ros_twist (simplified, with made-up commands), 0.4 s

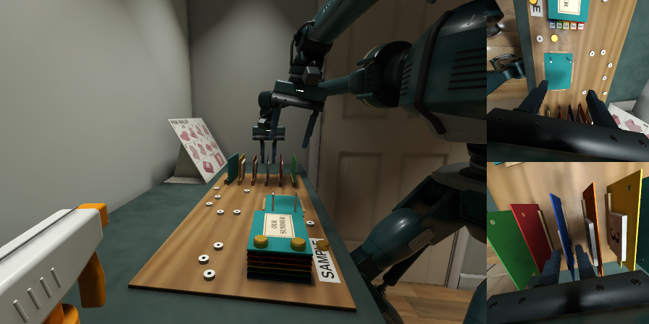R 354 -374 728, 0 1 -100, 95 -30 0, 27. L 385 -105 833, 18 -12 -98, 86 -46 21, 67. Base. Camera 578 390 887, -17 -96 -21, -98 17 0

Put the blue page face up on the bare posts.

right_twist: {linear: {x: 0.000, y: 0.000, z: -0.052}, angular: {x: -0.02, y: 0.01, z: -0.02}}
right_gripper: {position: 0.000}
left_twist: {linear: {x: -0.033, y: -0.024, z: 0.026}, angular: {x: -0.32, y: -0.53, z: -0.26}}
left_gripper: {position: 0.067}
cmd_vel: {linear: {x: 0.000, y: 0.000}, angular: {z: 0.000}}
